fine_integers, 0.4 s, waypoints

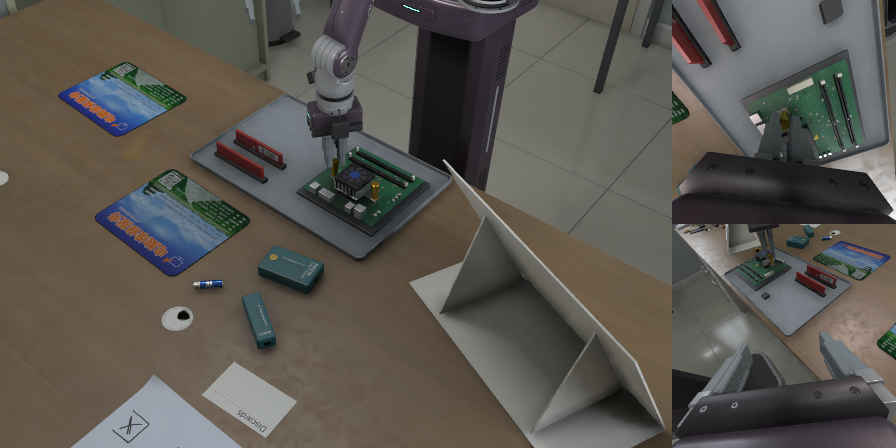R 274 -222 157, 40 70 -59, 88 -48 2, 94. L 468 166 79, 0 0 -100, -86 51 0, 14. Base. Camera 1269 980 1002, -51 -51 -69, -71 70 0
27435,-22185,15676,-21098,-12649,-10900,9400,46759,16616,7886,15571,-27262,12,1427,0,0,0

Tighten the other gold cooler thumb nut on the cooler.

27399,-22135,15670,-21103,-12659,-10905,9400,46874,16682,7910,1124,-31375,-48,727,82,64,-11
